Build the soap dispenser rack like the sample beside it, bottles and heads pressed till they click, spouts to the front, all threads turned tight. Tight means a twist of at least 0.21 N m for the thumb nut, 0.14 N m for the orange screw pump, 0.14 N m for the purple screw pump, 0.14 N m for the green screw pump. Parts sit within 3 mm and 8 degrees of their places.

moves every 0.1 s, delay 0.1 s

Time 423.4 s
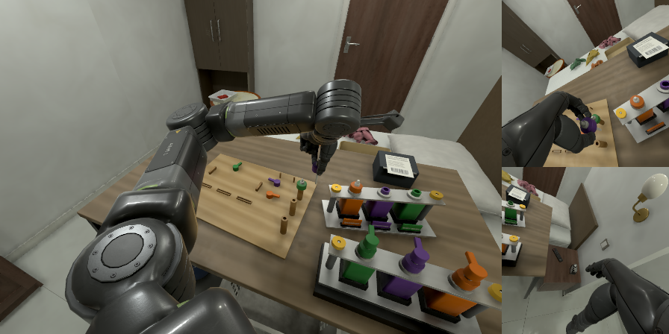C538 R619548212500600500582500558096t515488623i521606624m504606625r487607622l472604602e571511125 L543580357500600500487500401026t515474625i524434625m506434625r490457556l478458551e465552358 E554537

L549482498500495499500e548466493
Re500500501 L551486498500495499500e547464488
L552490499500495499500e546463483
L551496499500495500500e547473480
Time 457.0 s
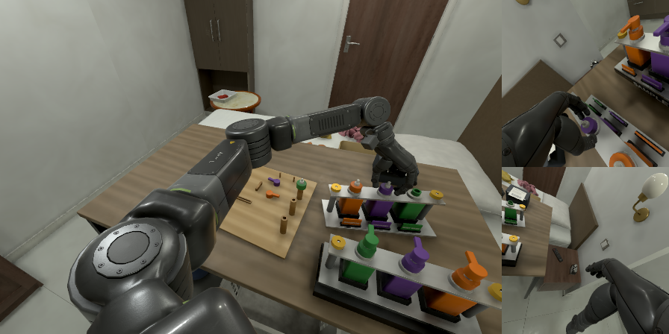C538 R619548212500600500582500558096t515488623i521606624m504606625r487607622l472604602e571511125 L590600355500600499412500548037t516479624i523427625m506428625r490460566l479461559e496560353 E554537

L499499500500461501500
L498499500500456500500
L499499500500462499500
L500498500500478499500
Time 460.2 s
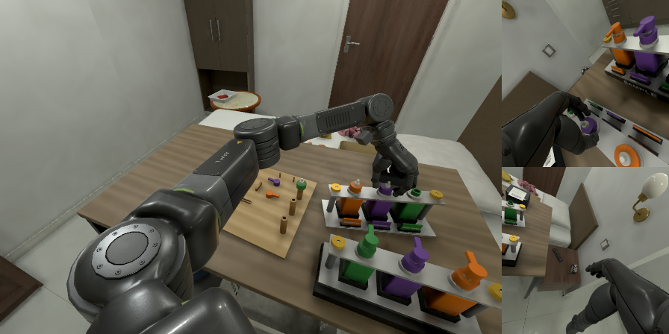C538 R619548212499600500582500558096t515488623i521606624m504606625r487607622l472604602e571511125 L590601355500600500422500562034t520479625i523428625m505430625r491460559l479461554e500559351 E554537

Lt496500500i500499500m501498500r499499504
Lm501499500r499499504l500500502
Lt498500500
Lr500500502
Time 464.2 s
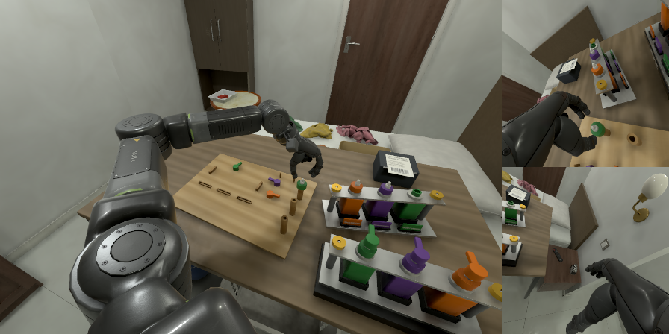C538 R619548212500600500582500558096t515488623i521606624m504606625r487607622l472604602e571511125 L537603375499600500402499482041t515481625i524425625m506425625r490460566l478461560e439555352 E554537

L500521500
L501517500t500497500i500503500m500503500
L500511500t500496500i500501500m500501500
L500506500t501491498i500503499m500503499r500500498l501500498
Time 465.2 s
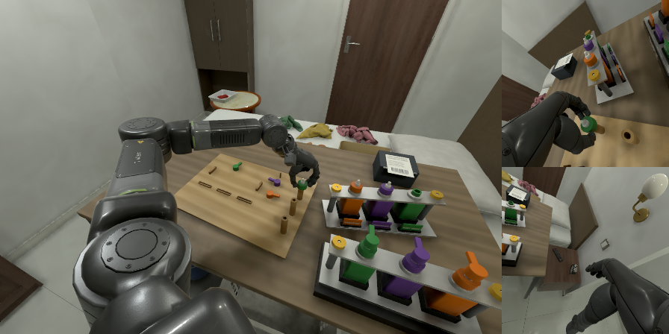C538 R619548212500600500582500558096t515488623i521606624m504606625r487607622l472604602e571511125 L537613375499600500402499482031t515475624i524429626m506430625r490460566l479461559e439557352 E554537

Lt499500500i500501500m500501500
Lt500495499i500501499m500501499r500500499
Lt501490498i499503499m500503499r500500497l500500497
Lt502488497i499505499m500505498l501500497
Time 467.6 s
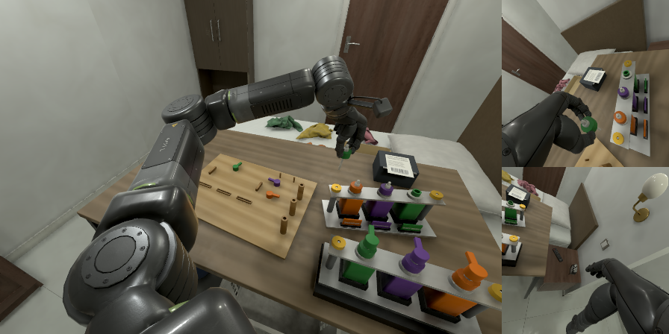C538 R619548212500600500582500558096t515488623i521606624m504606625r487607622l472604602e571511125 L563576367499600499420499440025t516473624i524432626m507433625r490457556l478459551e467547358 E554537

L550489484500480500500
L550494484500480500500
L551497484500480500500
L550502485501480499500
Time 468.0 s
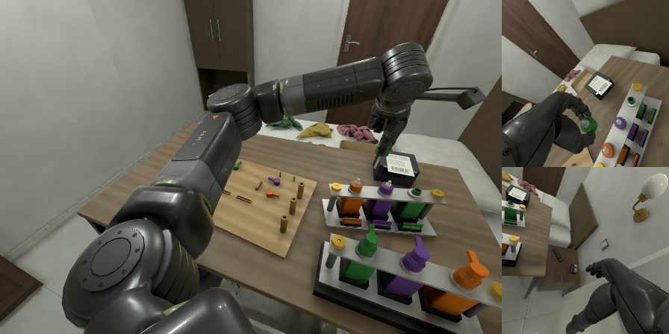C538 R619547212500600500582500558096t515488623i521606624m504606625r487607622l472604602e571511125 L583571360499600499440499420025t516473624i524432626m507433625r490457556l478459551e493542353 E554537

L548507485501481499500e558495468
L543515487501481500500e552500465
L536521489500482500500e546505465
L523524493500487500500e532509474
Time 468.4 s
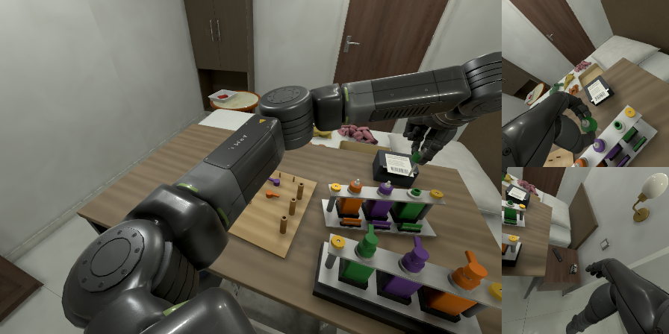C538 R619548212500600500582500558096t515488623i521606624m504606625r487607622l472604602e570511126 L603575354499600500465499406025t516473624i524432626m507433625r490457556l478459551e517540341 E554537

L511520497501491499500
L502511500500495499500
L498504501500498499500
L498499501
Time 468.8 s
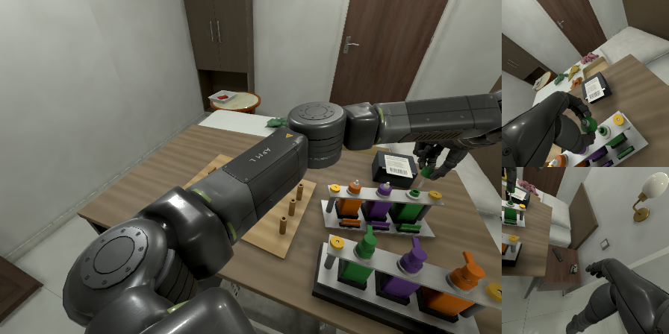C538 R619549213499600500582501558096t515488623i521606624m504606625r487607622l472604602e570511126 L610584352499600499479499402025t516473624i524432626m507433625r490457556l478459551e526544333 E554537

hold
hold
hold
hold
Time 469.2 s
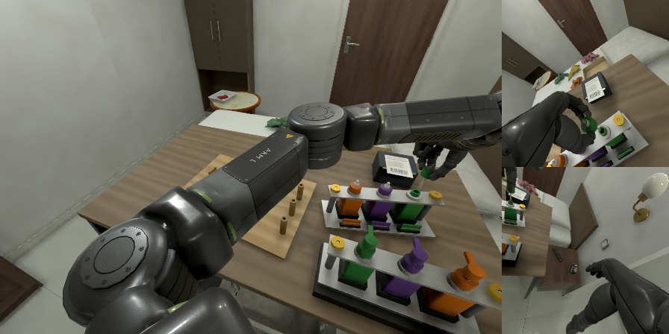C538 R619548213499600500582500558096t515488623i521606624m504606625r487607622l472604602e571511126 L610584353499600500480499402025t516473624i524432626m507433625r490457556l478459551e526544333 E554537

L496498501
hold
hold
hold
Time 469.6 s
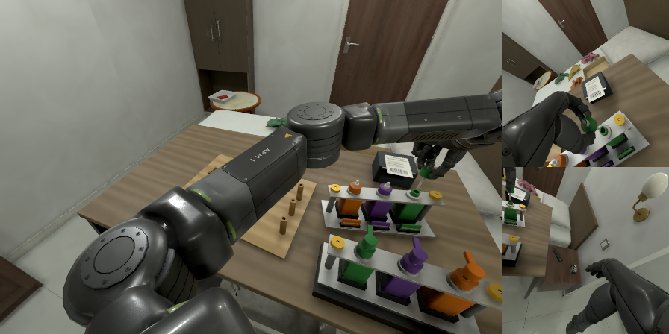C538 R619548213499600500582500558096t515488623i521606624m504606625r487607622l472604602e571511126 L610584353499600500480499402025t516473624i524432626m507433625r490457556l478459551e525544334 E554537

hold
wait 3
Lt501489498i498507498
hold
hold
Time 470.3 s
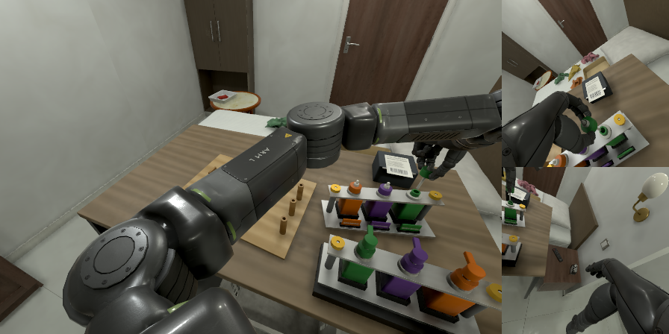C538 R619548213499600500582500558096t515488623i521606624m504606625r487607622l472604602e571511126 L610584353499600500479499402026t516473624i524433626m507433625r490457556l478459551e526544334 E554537

L498502499501500498500
L498505499502500497500
L498513501500500498500
L498518502496500500500
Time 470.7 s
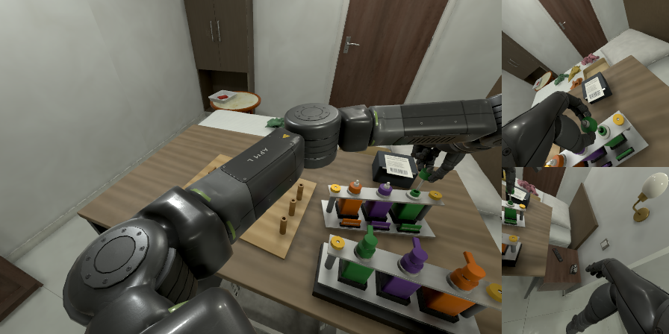C538 R619548213499600500582500558096t515488623i521606624m504606625r487607622l472604602e571511126 L610586352502600501479501402026t515473624i523433625m507433625r490457556l478459551e525545335 E554537

L499522503494500501500
L499522503494500501500
L499519502496500500500
L499515502497500500500
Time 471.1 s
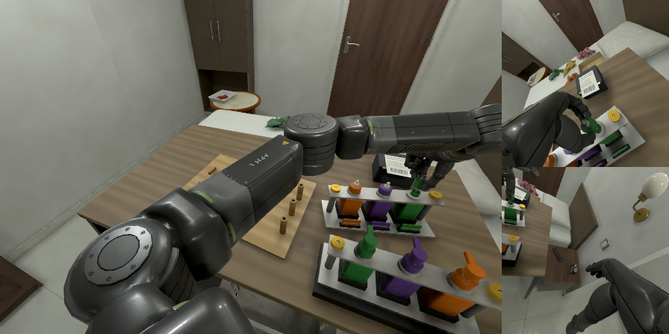C538 R619548213499600500582500558096t515488623i521606624m504606625r487607622l472604602e571511126 L610595353501600494479494402026t515473624i523433625m507433625r490457556l478459551e525550335 E554537

L499510501498500500500
L498507500
L498503498
L498500497
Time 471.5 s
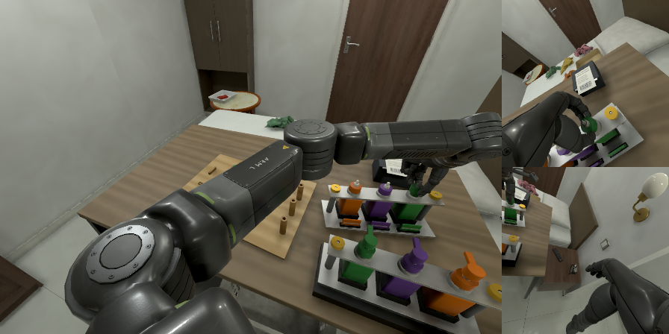C538 R619548213499600500582500558096t515488623i521606624m504606625r487607622l472604602e571511126 L610599353501600491479492402026t515473624i523433625m507433625r490457556l478459551e525553335 E554537

L498501497503500499500
L498500498506500499500
L498500498507500499500e500497501
L498501498506500499500
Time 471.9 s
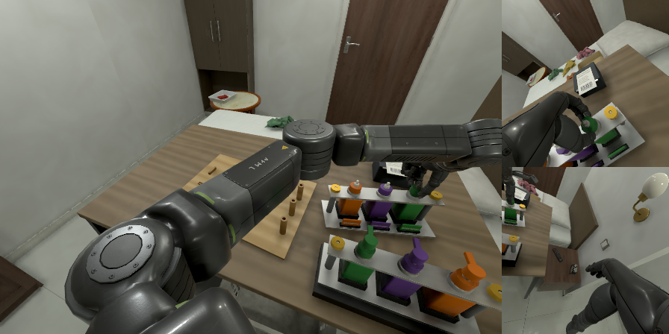C538 R619548213499600500582500558096t515488623i521606624m504606625r487607622l472604602e571511125 L610599352501600497480497402025t516473624i523432625m507433625r490457556l478459551e524553336 E554537

L498501499504500499500
hold
hold
hold
L499500500499503501500t500491498i499506499m500504499
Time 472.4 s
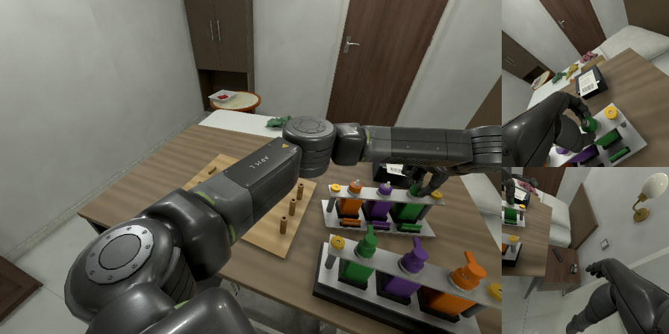C538 R619548213500600500582500558096t515488623i521606624m504606625r487607622l472604602e571511126 L610599352503600502480502402025t516473624i523432625m507433625r490457556l478459551e524552336 E554537

L499500501499506501500
L499500501499508502500t500492498
L499500500499511502500t500493498i500506498m500503499
L499500501499525501500i500505498
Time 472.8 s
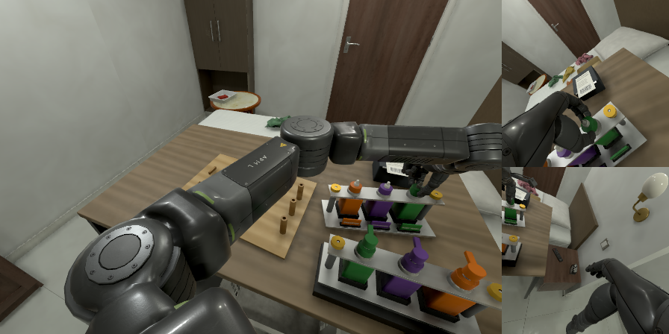C538 R619548213499600500582500558096t515488623i521606624m504606625r487607622l472604602e571511126 L610599352500600501471501404026t516473624i523432626m507433625r490457556l478459551e523552337 E554537

L499500501499542500500
L498500500500551500500e467504524
L498500500500553500500t500493499r500500501
L498500500500551499500e477504514
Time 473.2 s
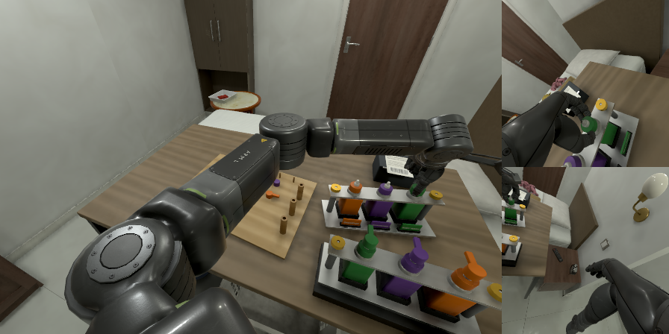C538 R619548213500600500582500558096t515488623i521606624m504606625r487607622l472604602e571511126 L610599352499600500424500435026t516473624i524432625m507432625r490457556l478459551e514554344 E554537

L499500500499548499500t500494499
L499499500499545500500
L499500500499544500500
L499500500500535499500t500496499i499504499m500503499
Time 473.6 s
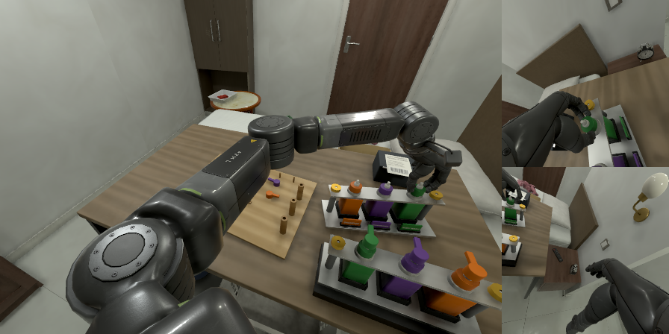C538 R619548212499600500582500558096t515488623i521606624m504606625r487607622l472604602e571511125 L610599353499600500400499496026t515473624i524432625m507432625r490457557l478459551e508556347 E554537

L499499500500506499500t500499500i500501500m500501500e500498500
L499499499500476500500t500501500i500499500m500499500
L498500499500460500500i500498500m500498500e490492506
L499500499500456499500t501501500i500497500m500498500e500506500
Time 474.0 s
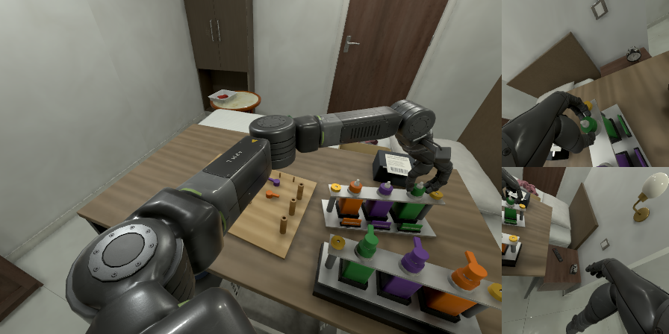C538 R619548212499600500582500558096t515488623i521606624m504606625r487607622l472604602e571511125 L610599352499600500400499494029t515474624i524431625m507431625r490457557l478459551e509556347 E554537

L499499501500453499500e509515494
L500498501500449500500t500501500i500499500
L500498501500445500500t500498500i500501500m500503500r500503509l501502508
L500498500501442500500t500495500i500504500m500505500
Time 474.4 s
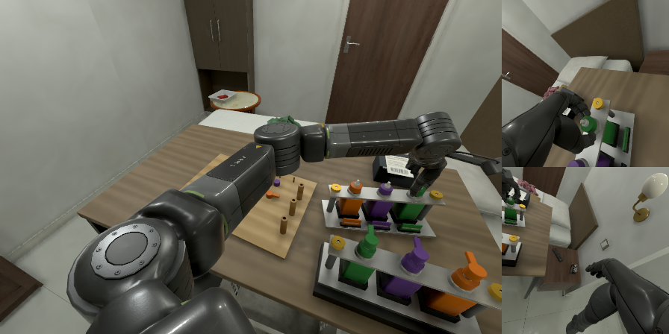C538 R619548212500600500582500558096t515488623i521606624m504606625r487607622l472604602e571511125 L610600353500600499426499433031t515475624i524429625m507430625r490457557l478459552e511559345 E554537

L499499499501446500500t500499500m500505500
L499498499501482500500t501500500i500504501m500505500
L499499500500525501500t501497499i500499500m500502499
L498499501499550501500t501492498i499501499m500504498r500500499l500500499
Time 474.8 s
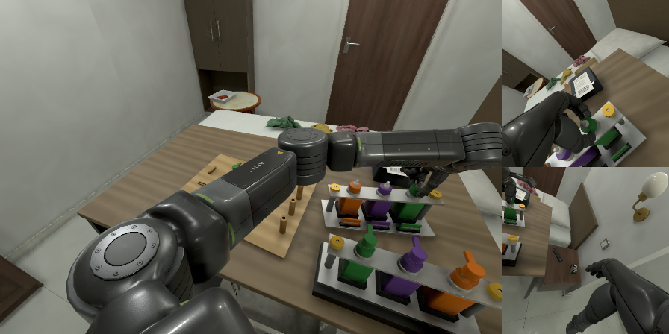C538 R619548213499600500582500558096t515488623i521606624m504606625r487607622l472604602e570511126 L610599353500600501463501407028t515475625i524432626m507433626r490460566l479461559e522558337 E554537

L498499501499557500500t500490498i499502499m500504498r500500497l500500497e466505523
L498499500500554499500t499492498
L499498500500551499500t498493499r500500497l501500497e483500511
L500499500499548500500r500500497
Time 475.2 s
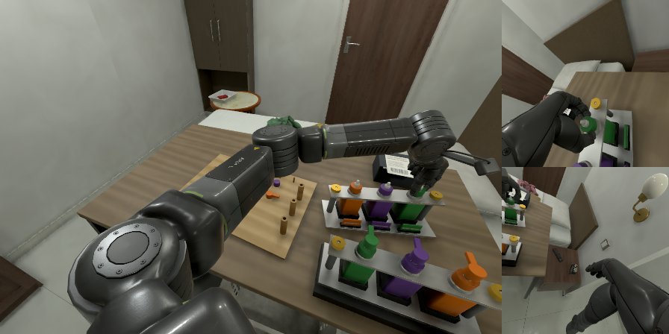C538 R619548213500600500582500558096t515488623i521606624m504606625r487607622l472604602e571511125 L610600352499600500413500450026t516473624i524431625m507432626r490460563l479461557e510560346 E554537

L500498500499546500500m500505498l500499498
L499498500499540499500t499495499m500504499l500500498
L499499500500511499500t500498500i500501500m500501500r500500501l500500501
L499499500500477499500t501500500i500499500m500499500
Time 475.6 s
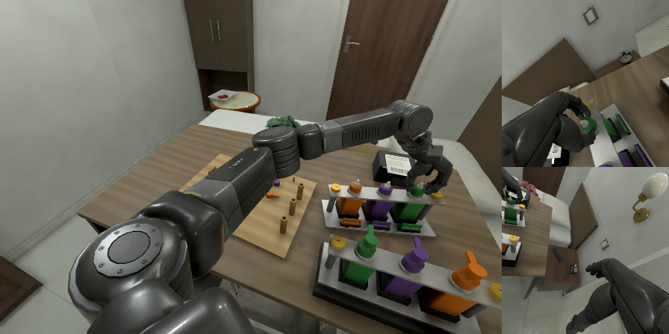C538 R619548212499600500582500558096t515488623i521606624m504606625r487607622l472604602e571511125 L610599352499600499401499515027t515474625i523432625m507433626r490460560l479460554e511561345 E554537

L498499499501458500500t500501500i500498500m500498500e493507503
L498499499501451500500t501501500i500497500m500498500e503517495
L499499500500447500500t501502500i500497500m500498500
L500499501500444499500i500498500
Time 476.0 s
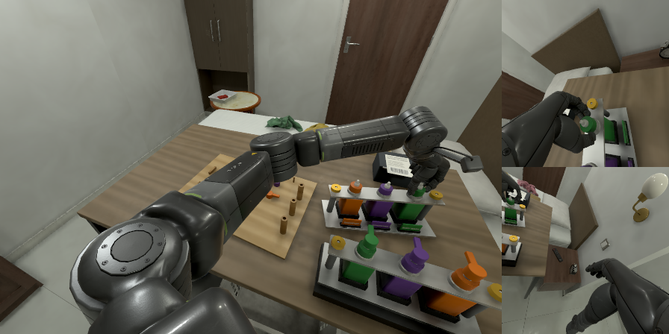C538 R619548213500600500582500558096t515488623i521606624m504606625r487607622l472604602e571511126 L610600352499600500409499458031t515475625i524429625m507429626r490460562l479460556e510564346 E554537

L500498501501443500500t500493499i500505500m500502499r500500504l500501504
L499499500501443501500t499493499i500505500
L499499500501459501500t499499500i500505500
L499498500501500500500t501498500i500501500
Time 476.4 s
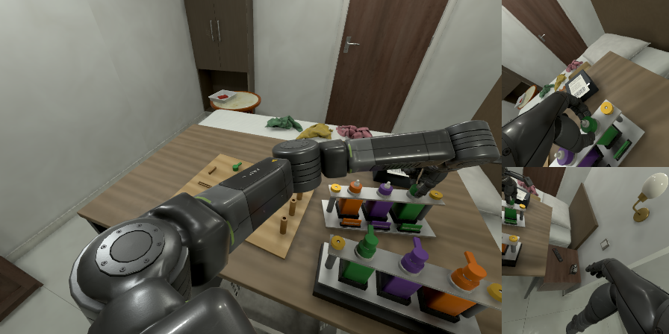C538 R619548213500600500582500558096t515488623i521606624m504606625r487607622l472604602e571511126 L610600352500600499465500406028t514473625i524431626m507431625r490460565l479461559e521564338 E554537

L498499501500537500500t503494498i500503499m500503499r500500499l500499499
L497500502500554500500t502491498m499504499r500500497l501500497
L497500502500556500500t500491498i499503499l501500497e470504521
L498499501500554500500t497492498r500500497l501499497
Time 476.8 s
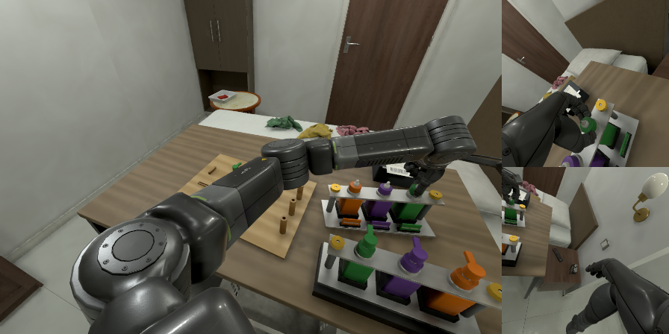C538 R619548213500600500582500558096t515488623i521606624m504606625r487607622l472604602e571511126 L610600352500600500425500433026t517473624i524432625m506432625r490460564l479461558e515566342 E554537

L499499501500552500500m500503499r500500497l501500497e487496509
L499499501499549500500r500500497l500500498
L499499502499548499500t497494498l500500498
L499499501499525499500t499497500i500502500m500501500l500499500
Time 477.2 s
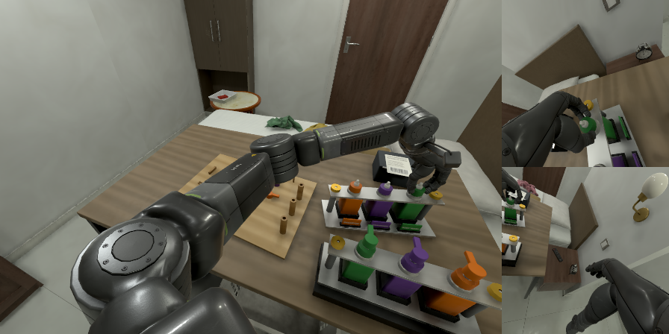C538 R619548212499600500582500558096t515488623i521606624m504606625r487607622l472604602e571511126 L610600352499600500400499498026t516473624i523432625m506432625r490460560l479461554e510565345 E554537

L499499501500489499500t501500500i500499500m500499500r500500502l500500501e498508500
L499499501500462500500t501500500r500500502e496519498
L499499501500449500500t500501500i500498500m500498500e503521493
L500499500500445500500i500499500
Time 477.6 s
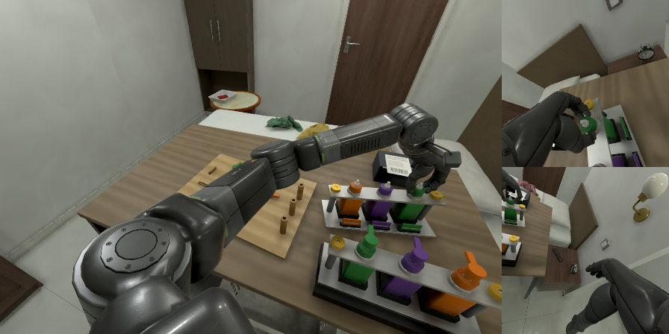C538 R619548213499600500582500558096t515488623i521606624m504606625r487607622l472604602e571511125 L610600353499600500402499479029t517474624i524430625m506430625r490460562l479461555e510569344 E554537

L500499500501443500500t500501500i500499500
L500499499501443500500t499499500i500504500m500504500r500499504l500500504
L499499499500442500500i500505500
L499499499500455500500t499499500i500505500m500505500
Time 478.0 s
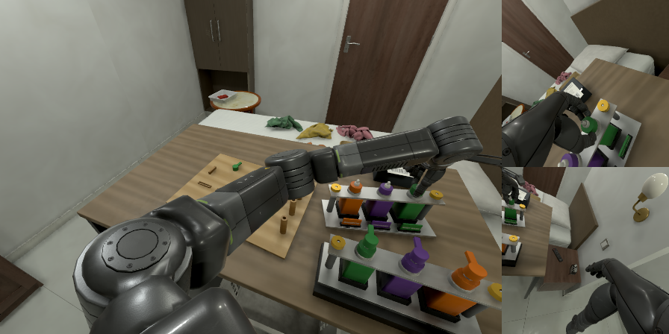C538 R619548212500600500582500558096t515488623i521606624m504606625r487607622l472604602e571511126 L610599353500600500447500415029t515475625i524431625m506431625r491460564l479461557e518571339 E554537

L499499500501496501500i500499500m500505500
L498500500501535501500t500496499i500502499m500502499
L497500501500554501500t501492498i500503499m500503498r500500498l500500498e465506527
L497499500499557500500t500491498i500504499r500500497
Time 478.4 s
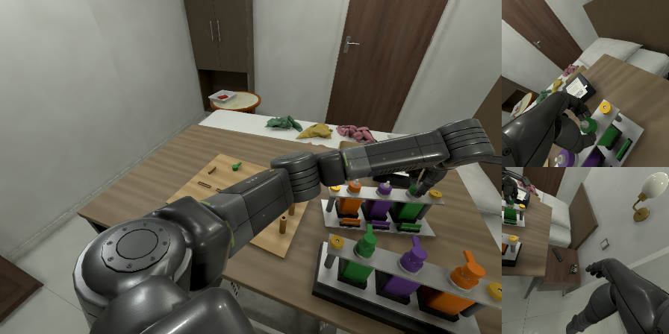C538 R619548213499600500582500558096t515488623i521606624m504606625r487607622l472604602e570511126 L609600353500600500442500419027t516475625i524433625m506433625r490459566l479461559e520571337 E554537

L499499499499557500500l501500497
L499499499499556500500t499495499i499504499l501500499e486494511
L499499499500553499500t500499500i500501500m500501500r500500501l500500501
L499499500499550499500t501502500i500499500m500501500r500500502
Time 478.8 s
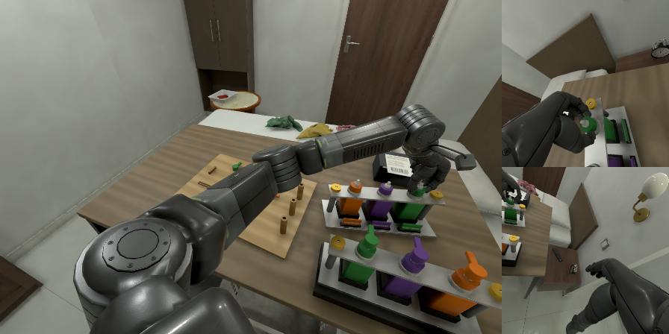C538 R619548212499600500582500558096t515488623i521606624m504606625r487607622l472604602e571511125 L610600352499600500401499484026t516473624i524432625m506433625r491459563l479461556e511571343 E554537

L499498499499534499500t501502500i500499500m500499500
L499498499499515499500t500503500i500499500m500498500
Li500498500
L499499500
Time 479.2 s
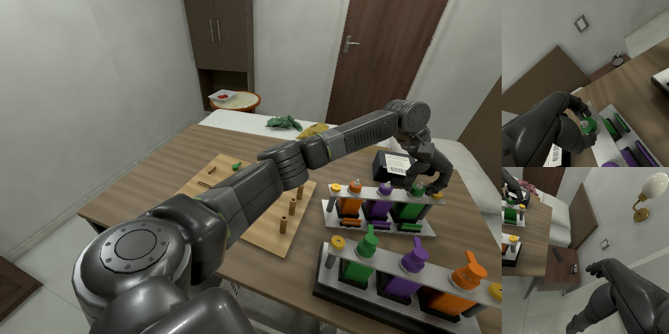C538 R619548212499600500582500558096t515488623i521606624m504606625r487607622l472604602e570511125 L610599352500600500403500523031t516476624i524431625m506431625r491459565l478461558e514568342 E554537

Lm500499500l500500501
L499499500500493500500t499500500r500500501
L499500500501476500500e491510503
L498500500501461500500m501499500e493522498
L498499500500450500500l501500501e501524492
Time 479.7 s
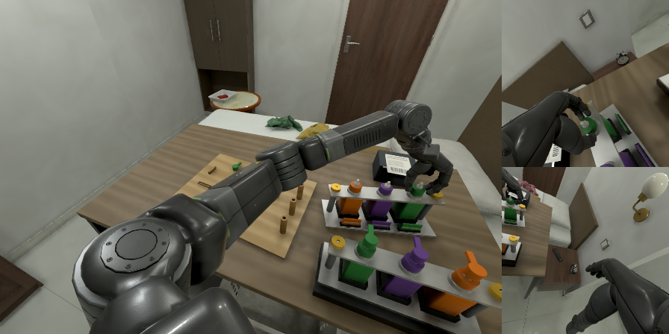C538 R619548212499600500582500558096t515488623i521606624m504606625r487607622l472604602e571511125 L610600352500600500400500510033t516477624i524429625m506430625r491459565l478461559e512570342 E554537

L499498501500445500500i499500500
L500498500500443500500
L500499500501442500500t499498500i500503500m500502500
L499499500501443500500t499495500i500505500m500505500
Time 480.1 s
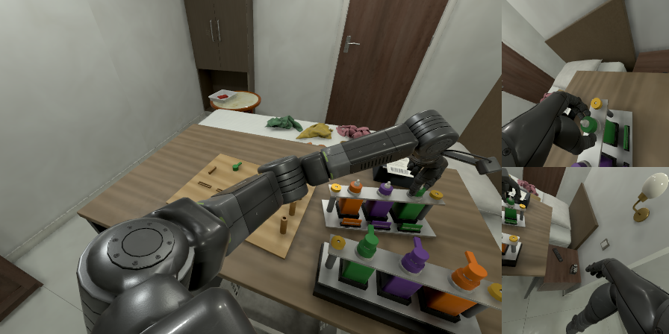C538 R619548212499600500582500558096t515488623i521606624m504606625r487607622l472604602e571511126 L610600352500600499420499440033t516477624i524429625m507429625r491459566l479461560e515576339 E554537

L499499500501447500500i500505500
L499498500501483501500t501500500i500505500m500505500
L498499500500525501500t502496499i500502499m500501499
L497499501499551501500t502492498i499503499m500504498r499500498l500500498e467508527
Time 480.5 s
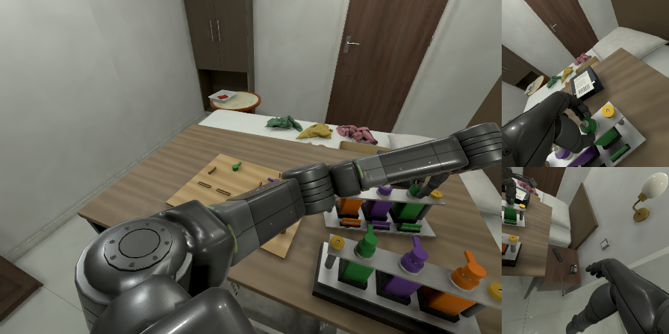C538 R619548213499600500582500558096t515488623i521606624m504606625r487607622l472604602e570511126 L610600353500600500469500405028t514475625i524433626m507432626r491459566l479461560e525574330 E554537

L497499501500557500500t500491498r499500497
L498499500500557500500t498492498i499504499l500500497
L499499500500555500500r500500497
L499499500499553499500t497494499r500500497l501500498e495491507
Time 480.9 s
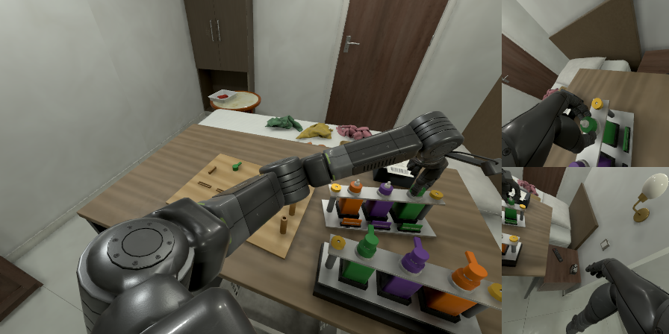C538 R619548213500600500582500558096t515488623i521606624m504606625r487607622l472604602e571511125 L610600352499600500412499452026t517473624i524432626m507432625r490460563l479461557e514576339 E554537

L499498501499551499500l501499498
L499498500499528499500t500497500i500502500m500502500r500500499l500500499e506494497
L499499500500489499500t501500500i500499500m500500501r500500502l500500501e502514494
L498499500500458500500t501500500m500499500r500500502
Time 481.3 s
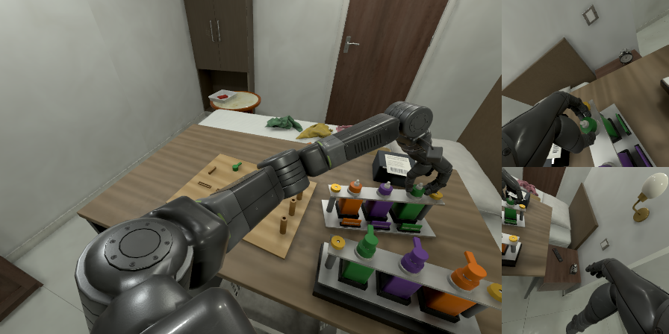C538 R619548212499600500582500558096t515488623i521606624m504606625r487607622l472604602e571511125 L610600352500600500401500513027t515474625i524433625m507432625r490460560l479460555e514573340 E554537

L498499500500445500500t501501500i500498500m500498500
L499498500500443500500t500502500i500498500m500498499
L500499500500443500500
L500498501500443500500t499494500i500501500m500506500r500500504l500501503
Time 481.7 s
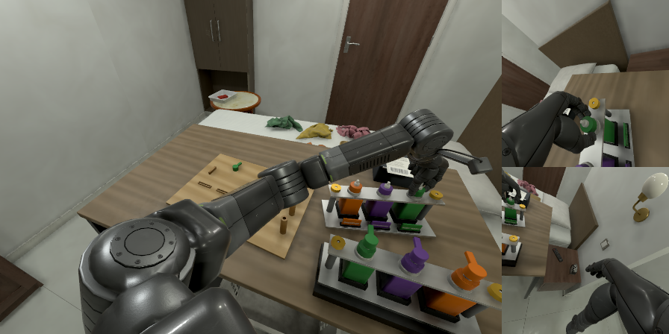C538 R619548212499600500582500558096t515488623i521606624m504606625r487607622l472604602e571511126 L610600352499600500415499448031t516475625i524430626m507430626r490460562l479460556e515579337 E554537

L499499501501442500500t499494500i500501500m500505500
L499499500501463500500t500499500m500505500
L499499500501505500500t502495499i500502500m499501499
L499500501500540501500t503491498i499504499m499503498r500500498l501499498
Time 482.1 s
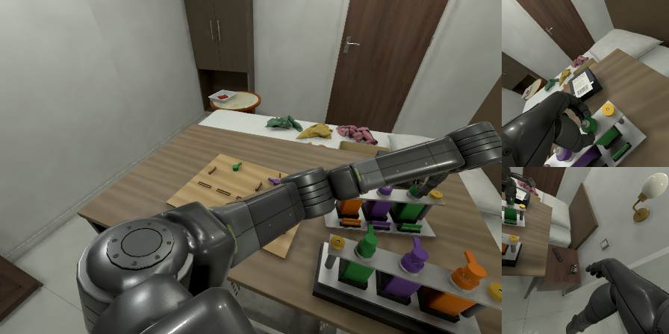C538 R619548213499600500582500558096t515488623i521606624m504606625r487607622l472604602e571511126 L610600353500600500469500405028t513474625i524431626m507432626r490460566l478461559e526576329 E554537

L498500501499555501500r500500497
L498499500499557500500t500491498i500503499m500504499r500500497l501500497
L499499500499558499500t499491498r500500497l500500498
L499499500500557499500t498492498i500504499r500500497l500500498
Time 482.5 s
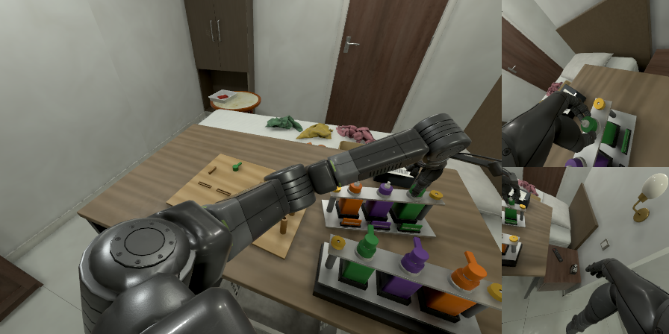C538 R619548213500600500582500558096t515488623i521606624m504606625r487607622l472604602e571511126 L610600352499600500418499443026t517473625i524432625m506433625r490460563l479460557e517580336 E554537

L499499500500555499500r500500497l500500498
L500499500499541499500t499495499i499503500m500503499r500500499
L500499500499502499500t500499500i500501500m500501500r500500501l500500501
L499499499500466500500t501500500i500499500m500499500e495513499
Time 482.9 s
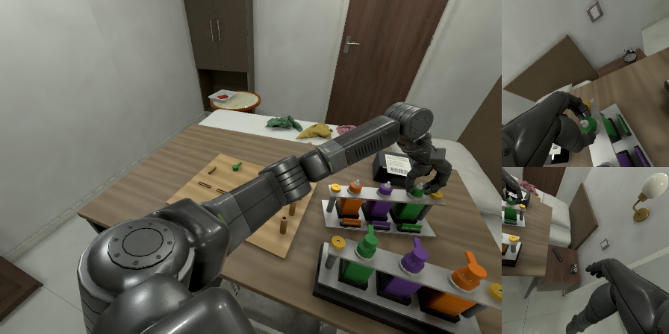C538 R619548212499600500582500558096t515488623i521606624m504606625r487607622l472604602e571511125 L610600353500600500401500511026t516473625i524432625m506433625r490460560l479461554e516576338 E554537

L498499499501448500500t501500500i500498500m500498500
L499499500501444500500t501501500i500497500m500498500
L499499501500443500500t501502500i500497500m500498500
L500499500500443500500t499495500i500504500m501504500r500500504l501500504e525493482
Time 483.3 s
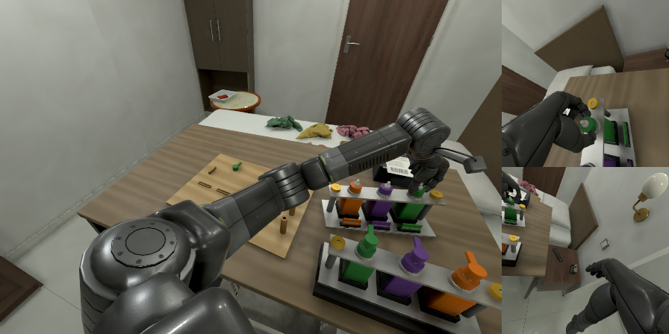C538 R619548212499600500582500558096t515488623i521606624m504606625r487607622l472604602e571511126 L610600352499600500411499453030t516475625i524430625m506430626r490460562l478460556e515580337 E554537

L500499500501442500500t499493500m501506500
L499498501501452500500t499496500i500505500
L499498500501491500500t501495499i499501500m500502499
L498499501500532501500t503491497i499503499m499504498r500500499l500500499e479506517
